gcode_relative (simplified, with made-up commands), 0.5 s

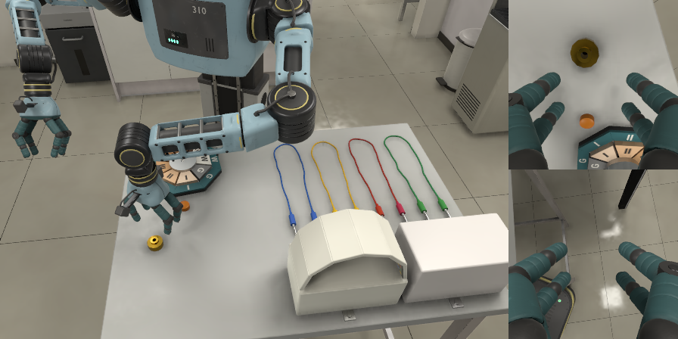R 441 -268 110, 53 21 -83, 36 -93 0, 52, tips 19 -34 131, 19 34 131, -19 34 131, -19 -34 131. L 486 72 58, -1 0 -100, -6 -100 0, 67, tips 19 42 131, 19 -41 131, -19 -41 131, -19 41 131. Base. Camera 926 498 786, -65 -27 -71, -37 93 -1

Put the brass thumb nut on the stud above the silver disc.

T1 G91 G1 X0.0 Y0.0 Z0.0 A0.0 B0.0 C0.0 S51.9
T2 G91 G1 X19.2 Y4.4 Z-16.0 A-0.3 B0.0 C3.8 S67.5
